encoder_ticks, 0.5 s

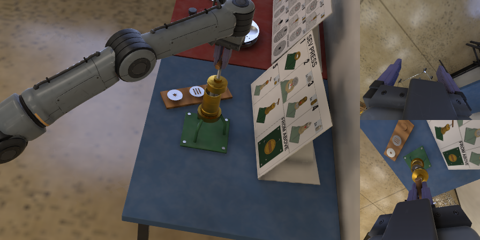R joints 12 117 -104 27 66 90 -151, 43 -881 318, 0 0 -100, -86 -51 0, 13. L joints 146 8 -113 103 -61 50 -172, 392 -7 325, 0 0 -100, 0 -100 0, 94. Torso joints 380. Base. Camera -777 -73 1277, 53 -44 -73, -57 -82 9
2180,3384,869,2357,2795,3067,328,13,3707,2134,760,3225,1352,2620,86,94,380,0,0,2048

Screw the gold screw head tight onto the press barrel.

2161,3355,906,2324,2762,3082,293,0,3706,2134,761,3225,1352,2620,86,94,380,0,0,2048
